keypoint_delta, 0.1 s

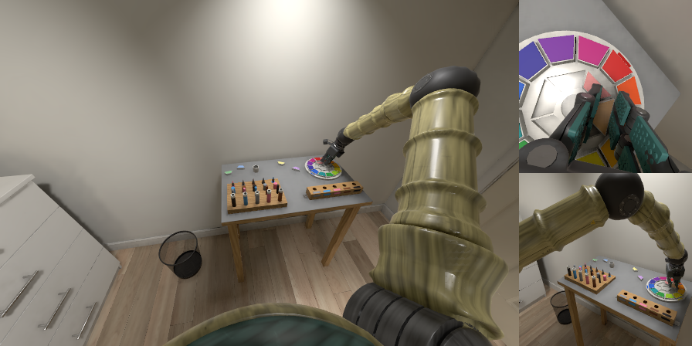R 423 617 906, -13 92 37, 78 -14 61, 22. Camera 666, 0 62 78, 100 0 0

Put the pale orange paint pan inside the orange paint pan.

R501505500506498506491500494
